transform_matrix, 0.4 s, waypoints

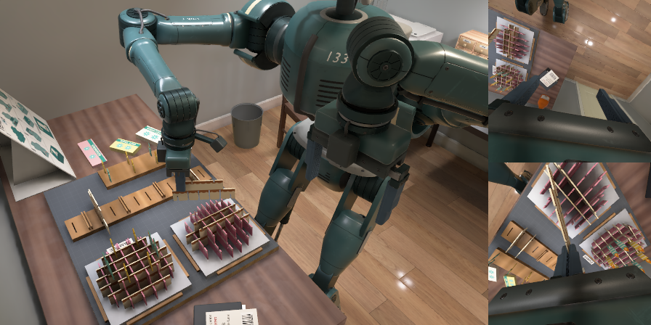R 432 -93 163, 5 -5 -100, 64 77 -1, 2. L 395 284 383, 0 0 -100, 0 100 0, 110. Base. Camera 778 477 771, -53 -56 -64, -73 69 0
right matrix: -0.765 0.642 0.047 0.432 0.641 0.766 -0.048 -0.093 -0.067 -0.007 -0.998 0.163; gripper: 0.002
left matrix: -1.000 -0.001 0.001 0.395 -0.001 1.000 0.000 0.284 -0.001 0.000 -1.000 0.383; gripper: 0.110
base: 0.000 0.000 0.000

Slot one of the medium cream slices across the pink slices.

right matrix: -0.977 0.203 0.062 0.445 0.202 0.979 -0.012 0.005 -0.063 0.001 -0.998 0.151; gripper: 0.000
left matrix: -1.000 -0.001 0.000 0.395 -0.001 1.000 -0.001 0.284 0.000 -0.001 -1.000 0.382
